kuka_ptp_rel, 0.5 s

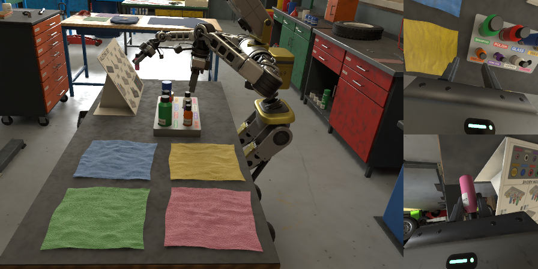R joints 88 56 -89 71 -77 41 -18, 659 -335 935, 69 34 -64, -44 90 0, 27. L joints 120 79 -89 114 103 -107 37, 362 359 1041, 18 -1 -98, -1 -100 1, 52. Torso joints 323. Base. Camera 422 1596 1474, -8 -89 -46, -100 6 6

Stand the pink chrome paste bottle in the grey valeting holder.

R: PTP_REL {A1 4.07, A2 9.78, A3 -1.96, A4 22.30, A5 -11.64, A6 0.42, A7 17.56}
R: GRIP(22.2)
